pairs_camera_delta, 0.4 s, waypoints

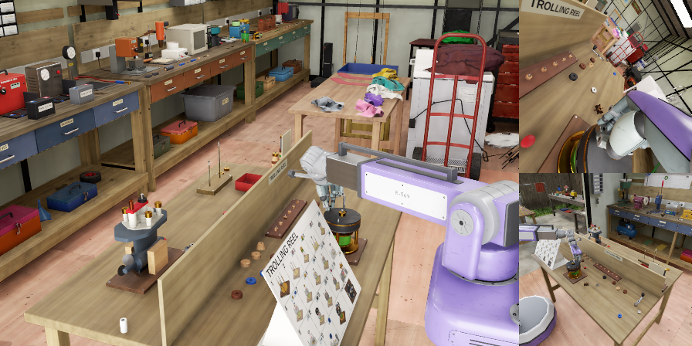R 226 109 1838, 15 94 32, 43 -35 83, 9, tips 14 36 121, 24 59 122, 6 60 122, -8 28 69, -16 31 59. Base. Camera 907, 0 -93 -36

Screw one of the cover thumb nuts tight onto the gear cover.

position x=-1 y=-1 z=+1 rotation rx=+8.3 ry=+49.1 rz=+16.7 grip=-9 thumb thumb_x=+4 thumb_y=+13 thumb_z=-4 index index_x=-1 index_y=-7 index_z=-2 middle middle_x=-1 middle_y=-7 middle_z=-2 ring ring_x=+0 ring_y=-1 ring_z=-4 little little_x=+0 little_y=+0 little_z=-2 | base forward=+0 left=+0 turn_left=+0.0
